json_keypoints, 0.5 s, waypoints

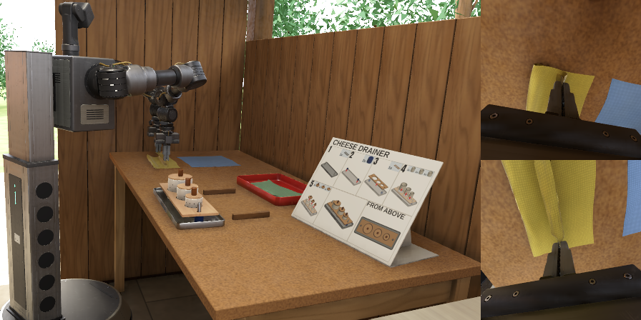R 490 -59 45, 0 0 -100, 90 -44 0, 2. L 593 129 45, 0 0 -100, 89 -45 0, 2. Base. Camera -839 -1636 458, 75 63 -19, 65 -76 6
{"right": {"points": [490.0, -58.8, 164.9, 480.2, -54.0, 44.9, 499.9, -63.7, 44.9]}, "left": {"points": [593.6, 129.0, 164.6, 603.1, 123.7, 44.6, 583.5, 133.6, 44.6]}, "base": [0.0, 0.0, 0.000]}

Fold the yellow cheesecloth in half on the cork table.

{"right": {"points": [495.9, -63.4, 151.9, 487.1, -59.3, 31.8, 505.1, -68.2, 31.9]}, "left": {"points": [600.7, 125.5, 150.6, 609.7, 121.0, 30.6, 591.8, 130.0, 30.6]}}
